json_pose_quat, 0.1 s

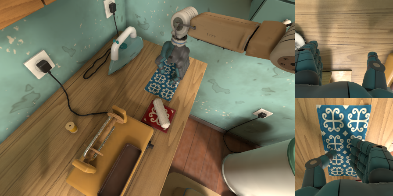R 520 -565 28, -1 2 -100, -100 1 1, 45, tips 0 -37 181, 43 34 184, 14 34 184, -14 34 184, -43 34 184. L 662 243 77, 1 0 -100, 0 -100 0, 156, tips 0 97 180, 43 -93 183, 14 -93 183, -14 -93 183, -43 -93 183. Camera 443 -73 558, 17 -48 -86, -89 -44 7
{"right": {"position": [0.520, -0.565, 0.028], "rotation": [0.002, -0.703, 0.711, 0.010], "gripper": 0.045, "thumb": [0.000, -0.037, 0.181], "index": [0.043, 0.034, 0.184], "middle": [0.014, 0.034, 0.184], "ring": [-0.014, 0.034, 0.184], "little": [-0.043, 0.034, 0.184]}, "left": {"position": [0.662, 0.243, 0.077], "rotation": [0.001, 1.000, -0.001, 0.007], "gripper": 0.156, "thumb": [0.000, 0.097, 0.180], "index": [0.043, -0.093, 0.183], "middle": [0.014, -0.093, 0.183], "ring": [-0.014, -0.093, 0.183], "little": [-0.043, -0.093, 0.183]}}

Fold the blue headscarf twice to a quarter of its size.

{"right": {"position": [0.522, -0.565, 0.029], "rotation": [0.002, -0.705, 0.710, 0.007], "gripper": 0.046}, "left": {"position": [0.663, 0.243, 0.077]}}
